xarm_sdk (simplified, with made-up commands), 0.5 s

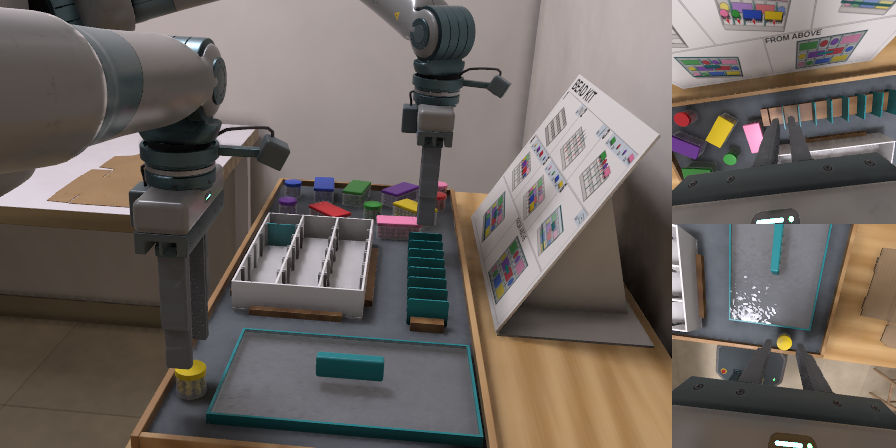R 431 -184 857, 0 0 -100, 5 -100 0, 45. L 650 230 864, -1 0 -100, 6 -100 0, 16. Camera 658 -803 1228, -12 93 -35, 99 15 4
right.set_servo_cartesian([431.1, -184.4, 856.9, -179.8, -0.1, 2.6])
right.set_gripper_position(302)
left.set_servo_cartesian([650.4, 229.5, 864.2, -179.7, 0.4, 3.2])
left.set_gripper_position(108)

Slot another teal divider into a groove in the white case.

right.set_servo_cartesian([431.1, -184.4, 857.1, -179.8, -0.1, 2.6])
left.set_servo_cartesian([651.8, 229.3, 846.6, -179.7, 0.0, 3.2])
